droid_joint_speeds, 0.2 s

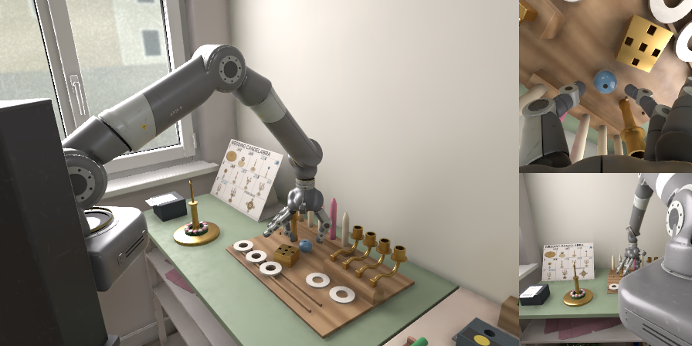R joints 44 57 3 82 -17 48 -136, 529 -425 827, -1 0 -100, 9 100 0, 66, tips 0 -46 176, 30 125 157, 0 44 178, -30 124 157. Torso joints 811. Base. Camera -496 -482 1405, 93 18 -33, 18 -98 -5

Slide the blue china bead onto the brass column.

[0.00, 0.16, 0.00, -0.04, 0.02, -0.15, 0.06, 0.57, 0.000, 0.000, 0.000, 0.000, 0.000, 0.000, 0.000, 0.000, 0.000, 0.000, 0.000, 0.000, 0.001, 0.000, 0.000, 0.00]
